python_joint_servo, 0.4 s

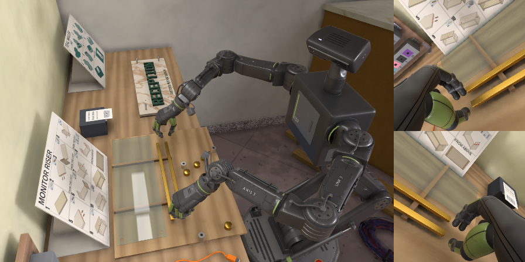R joints 89 43 -89 93 57 -66 56, 605 -206 67, 4 0 -100, 100 1 4, 20, tips 15 29 124, 23 64 125, 6 65 125, -10 40 66, -21 39 60. L joints 84 45 -82 94 55 -68 55, 600 201 67, 4 0 -100, -100 -2 -4, 21, tips 15 -29 124, 24 -64 125, 6 -65 126, -10 -40 66, -21 -39 60. Torso joints 325. Base. Camera 704 851 984, -17 -74 -65, -98 21 1
right.servo_j([1.551, 0.752, -1.552, 1.620, 0.998, -1.150, 0.972])
right.gripper.move(0.020)
right.move_thumb(0.015, 0.029, 0.124)
right.move_index(0.023, 0.064, 0.125)
right.move_middle(0.006, 0.065, 0.125)
right.move_ring(-0.010, 0.040, 0.066)
right.move_little(-0.021, 0.039, 0.060)
left.servo_j([1.461, 0.793, -1.440, 1.641, 0.962, -1.186, 0.957])
left.gripper.move(0.021)
left.move_thumb(0.015, -0.029, 0.124)
left.move_index(0.024, -0.064, 0.125)
left.move_middle(0.006, -0.065, 0.126)
left.move_ring(-0.010, -0.040, 0.066)
left.move_little(-0.021, -0.039, 0.060)
torso.move(0.325)
base.move(0.000, 0.000, 0.000)

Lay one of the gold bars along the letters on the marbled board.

right.servo_j([1.524, 0.665, -1.557, 1.608, 0.943, -1.175, 1.052])
right.move_index(0.023, 0.065, 0.126)
right.move_middle(0.006, 0.064, 0.126)
right.move_ring(-0.011, 0.040, 0.066)
left.servo_j([1.444, 0.724, -1.456, 1.639, 0.909, -1.193, 1.035])
left.gripper.move(0.020)
left.move_index(0.024, -0.065, 0.125)
left.move_middle(0.006, -0.064, 0.125)
torso.move(0.329)
